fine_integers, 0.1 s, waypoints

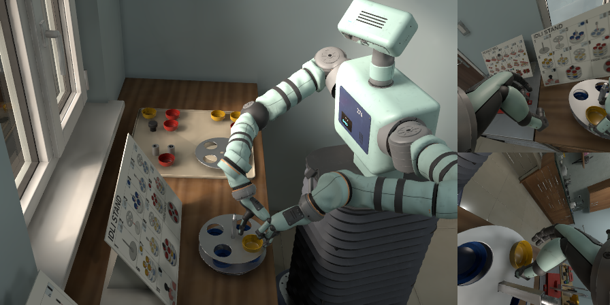R 459 186 96, 24 23 -94, -69 72 0, 63, tips 13 1 105, 18 77 105, 3 77 105. L 469 314 233, 12 -35 -93, -97 -24 -4, 26, tips 14 -13 91, 13 -66 91, 5 -36 62. Base. Camera 841 1094 1070, -25 -77 -58, -96 28 5
45915,18587,9557,-10543,26177,1812,6343,1272,105,10479,1760,7712,10524,335,7704,10524,46911,31385,23267,22804,-17918,4708,2604,1361,-1277,9085,1326,-6645,9133,541,-3637,6203,0,0,0

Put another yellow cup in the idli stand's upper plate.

45791,17889,9985,-9948,26402,1821,6381,1278,-5,10479,1756,7778,10514,335,7903,10524,46920,31390,23259,22667,-18082,4665,2640,1357,-1293,9087,1254,-6669,9125,543,-3709,6137,4,90,8
